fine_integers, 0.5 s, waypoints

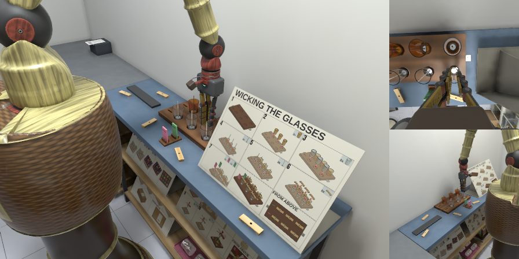R 473 -246 99, 0 0 -100, -27 -96 0, 14. Camera -273 -730 666, 66 49 -57, 60 -80 1
47348,-24572,9931,-31086,4281,50,1400

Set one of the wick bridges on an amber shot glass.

47668,-24777,12531,-31034,4317,101,1400
